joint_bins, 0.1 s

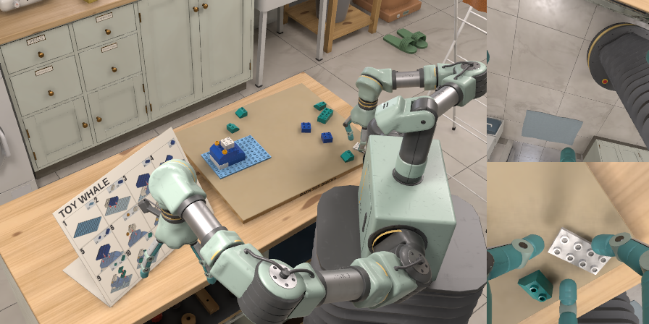R joints 85 138 -99 135 -124 93 0, 59 -526 933, 0 0 -100, -86 51 0, 50, tips 0 -33 147, 29 16 147, -28 17 147. L joints 123 36 -102 86 -107 124 -84, 507 220 1199, 0 0 -100, 0 -100 0, 142, tips 0 82 147, 71 -41 147, -71 -41 147. Torso joints 387. Base. Camera 300 1015 2253, 7 -73 -68, -99 -10 1

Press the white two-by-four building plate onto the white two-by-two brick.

129 127 124 127 126 125 130 89 128 128 128 128 128 128 128 128 128 128 128 128 128 128 128 128 255 128 128 128 128 128 128 128 128 128 128 128 128 128
